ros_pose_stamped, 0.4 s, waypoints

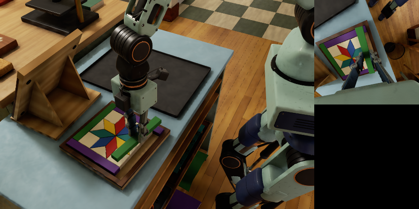R 425 192 85, 0 -1 -100, -89 45 -1, 23. Base. Camera 253 678 689, 17 -70 -70, -97 -23 0
pose: {position: {x: 0.4249, y: 0.1920, z: 0.0852}, orientation: {x: -0.526, y: 0.850, z: -0.004, w: 0.000}}
gripper: {position: 0.0225}
base: {forward: 0.0000, left: 0.0000, turn_left: 0.000}

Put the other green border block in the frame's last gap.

pose: {position: {x: 0.4164, y: 0.2188, z: 0.0692}, orientation: {x: -0.569, y: 0.823, z: 0.001, w: 0.002}}
gripper: {position: 0.0185}
base: {forward: -0.0003, left: -0.0002, turn_left: 0.000}
